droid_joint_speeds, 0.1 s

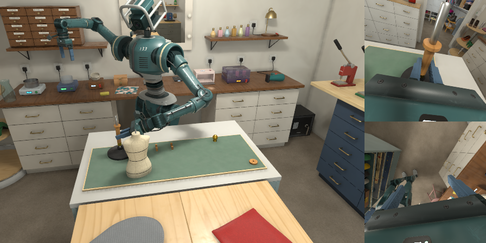R joints 8 116 5 106 118 -94 17, 343 -439 346, 0 0 -100, 0 -100 0, 110. L joints 9 59 -21 94 120 -31 -69, 530 298 109, 68 -65 -34, -69 -73 0, 19. Torso joints 490. Base. Camera 1153 1212 730, -69 -57 -45, -64 77 0

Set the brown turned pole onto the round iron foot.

[0.00, 0.00, 0.00, 0.00, 0.00, 0.00, 0.00, 0.00, -0.05, -0.06, 0.04, -0.06, 0.02, -0.03, -0.10, 1.00, 0.000, 0.000, 0.000, 0.00]
